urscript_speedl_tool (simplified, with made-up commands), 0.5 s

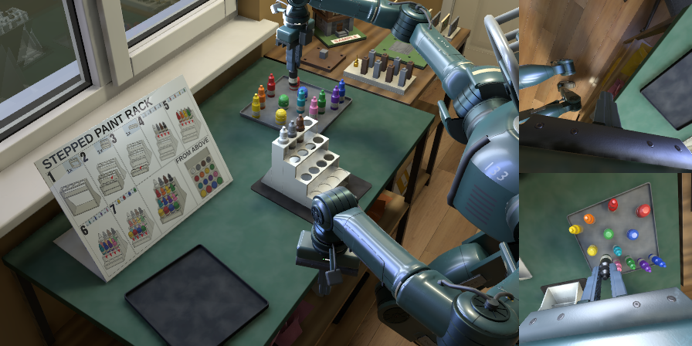R 91 828 1394, -2 100 0, 64 1 77, 16. L 121 883 677, 0 100 0, -97 0 25, 0. Base. Camera 1766, 0 66 75, 100 0 0

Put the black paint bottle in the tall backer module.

right: speedl(in_tool([-0.155, -0.147, -0.068, 0.00, 0.00, 0.00]), a=5)
right: rq_move(254)
left: speedl(in_tool([0.000, 0.000, 0.000, 0.00, 0.00, 0.00]), a=5)
left: rq_move(255)
set_base([0.000, 0.000, 0.000])
